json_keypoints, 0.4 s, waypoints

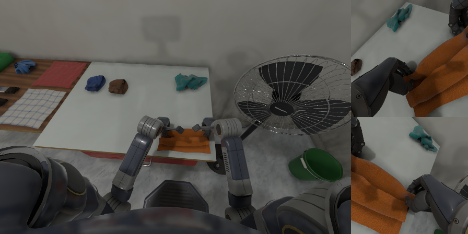R 412 -121 815, -13 4 -99, 99 12 -12, 9, tips 16 39 120, 21 62 124, 4 65 124, -13 64 122, -28 66 109. L 396 81 816, -12 -4 -99, -99 6 11, 10, tips 17 -40 121, 21 -64 124, 4 -66 124, -12 -65 122, -28 -67 109. Base. Head 5 57. Camera 102 6 1431, 54 5 -84, 9 -100 0
{"right": {"points": [427.3, -125.3, 934.2, 397.9, -122.6, 817.0, 426.4, -119.2, 813.5], "thumb": [16.3, 39.4, 120.4], "index": [20.9, 61.7, 123.9], "middle": [4.3, 65.0, 123.8], "ring": [-12.6, 64.1, 121.5], "little": [-27.8, 66.4, 109.1]}, "left": {"points": [410.2, 86.7, 934.7, 381.2, 82.3, 817.4, 411.1, 80.5, 813.9], "thumb": [16.5, -40.0, 120.5], "index": [20.9, -64.2, 123.9], "middle": [4.3, -65.9, 124.1], "ring": [-12.4, -65.0, 121.6], "little": [-27.9, -67.2, 109.5]}, "base": [0.0, 0.0, 0.000], "head": [0.086, 0.994]}

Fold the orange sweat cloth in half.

{"right": {"points": [421.5, -126.0, 933.3, 396.1, -122.8, 815.6, 415.8, -120.4, 813.1], "thumb": [16.3, 48.4, 118.9], "index": [20.1, 52.7, 122.3], "middle": [4.3, 60.0, 122.9], "ring": [-12.6, 58.9, 121.6], "little": [-27.4, 60.9, 109.1]}, "left": {"points": [404.2, 86.7, 933.8, 379.7, 82.0, 816.1, 399.5, 80.8, 813.7], "thumb": [16.6, -48.0, 118.9], "index": [21.0, -55.7, 122.2], "middle": [4.3, -60.2, 123.4], "ring": [-12.4, -61.1, 121.7], "little": [-27.9, -61.9, 109.5]}, "base": [0.1, 0.1, 0.000]}
